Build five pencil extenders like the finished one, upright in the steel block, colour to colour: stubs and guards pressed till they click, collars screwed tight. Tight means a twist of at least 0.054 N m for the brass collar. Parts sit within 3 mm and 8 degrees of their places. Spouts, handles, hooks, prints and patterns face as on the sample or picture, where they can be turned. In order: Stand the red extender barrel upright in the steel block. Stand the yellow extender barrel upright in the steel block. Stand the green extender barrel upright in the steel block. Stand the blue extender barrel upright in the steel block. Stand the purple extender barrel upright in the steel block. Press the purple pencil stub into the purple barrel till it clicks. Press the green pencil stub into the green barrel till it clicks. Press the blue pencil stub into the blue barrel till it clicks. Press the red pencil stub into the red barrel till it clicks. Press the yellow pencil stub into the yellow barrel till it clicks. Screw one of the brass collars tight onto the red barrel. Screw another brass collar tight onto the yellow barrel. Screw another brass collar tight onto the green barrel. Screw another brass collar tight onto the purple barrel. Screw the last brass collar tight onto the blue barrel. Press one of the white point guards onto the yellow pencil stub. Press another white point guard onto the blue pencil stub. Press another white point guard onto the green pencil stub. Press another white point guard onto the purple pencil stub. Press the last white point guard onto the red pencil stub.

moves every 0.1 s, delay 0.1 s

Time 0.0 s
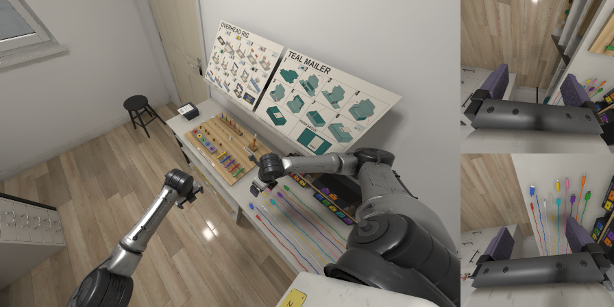C557 R536663314500600500575500566094e617611313 L456671303500600500575500566094e424622228 E459557

hold
R500491500500501500500
R501478500500502500500
R502463500500504500500
R502450500500506500500
R501444500500506500500
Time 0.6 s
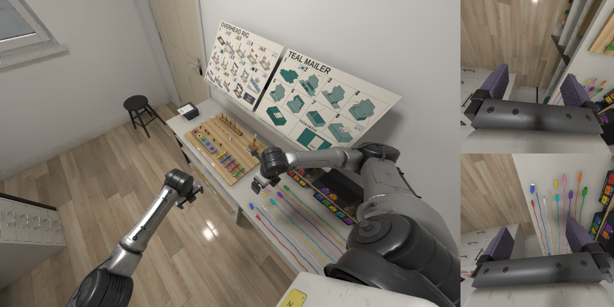C557 R536651314500600500578500563094e618607315 L456671303500600500575500566094e424622228 E459557

R501441499500506500500
R502441499500507500500e496475514
R502442500500507500500e495469515
R502442500499506500500e493471514
R502441499499506500500e489479513
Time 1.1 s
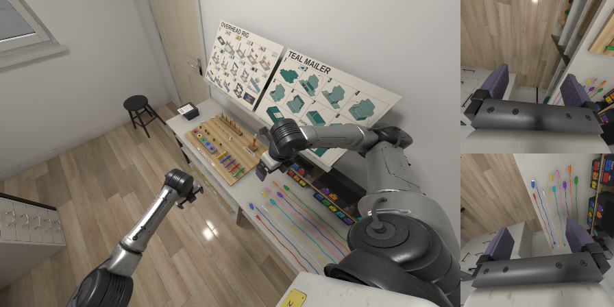C557 R537619314500600501585500553094e617593322 L456670303500600500575500566094e424622228 E459557

R502444499500506500500e484487513
R501450500500506500500e482490514
R501455500499505499500e487480513
R501458500499505499500e493469510
R501460500500505500500e498464506
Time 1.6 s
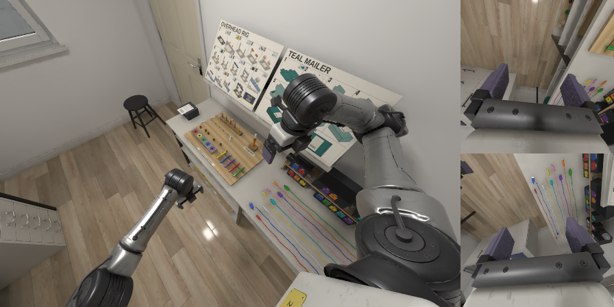C557 R538591313500600500590500544094e610583329 L456670303500600500575500566094e424622228 E459557

R501463499500504500500e499465504
R501464499500504500500e500466501 Le501501500
R501464500500504500500e501466499
R501464500500504500500e500466498
R501466500500504501500e501469496
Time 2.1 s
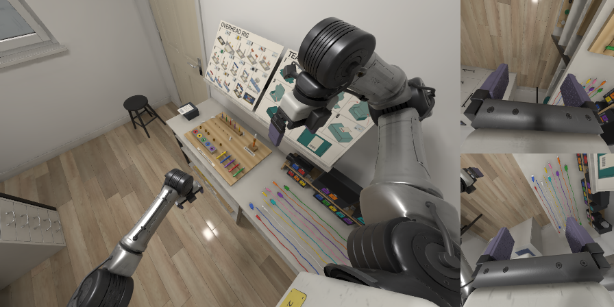C557 R539571313501600500593499536094e609564331 L456670303500600500575500566094e424622228 E459557

R501469500500503501500e501472495
R501477500500502500500e501477495
R500489500
R500498500500501500500
hold
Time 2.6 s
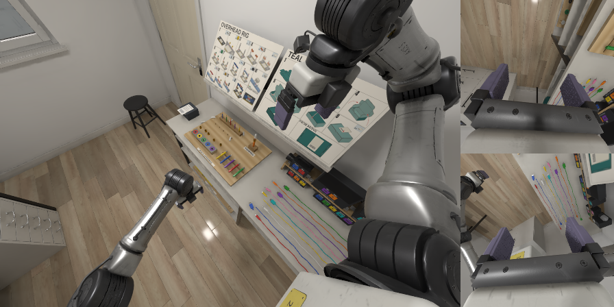C557 R539559313500600500595500532094e609552329 L456671303500600500575500566094e424622228 E459557

hold
L507491498
L516482495
L524473494
L528469492
